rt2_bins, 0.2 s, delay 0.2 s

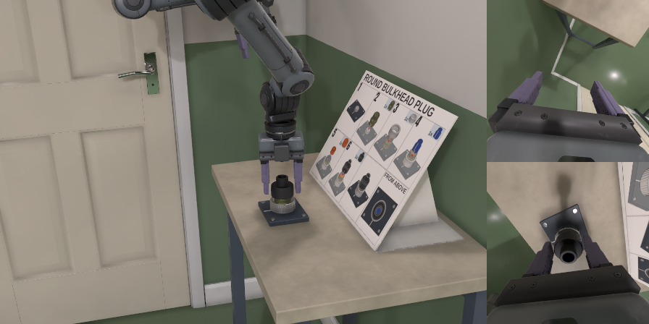R 291 -300 67, 1 0 -100, 91 -42 0, 59. L 485 202 277, 16 -15 -98, -99 -5 -16, 94. Base. Camera -233 -1335 584, 36 86 -37, 91 -40 -4

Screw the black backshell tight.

0 128 128 128 128 127 130 157 128 128 128 128 128 128 0 128 128 128
